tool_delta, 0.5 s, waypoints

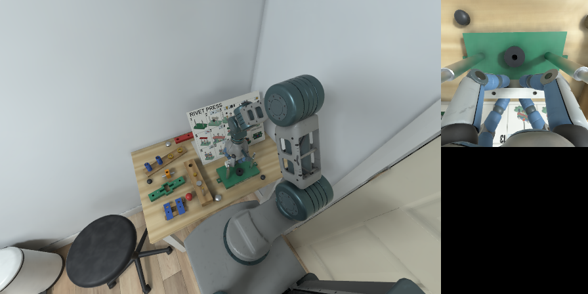R 76 715 479, 1 100 1, -95 0 32, 31, tips 0 -25 156, 25 0 156, 0 25 156, -25 0 156. Base. Head -28 52. Camera 793, 0 79 62, 100 0 0

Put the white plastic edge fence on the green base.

R500500519500500500486t500510495i483500492m500480491r517500492 E501500
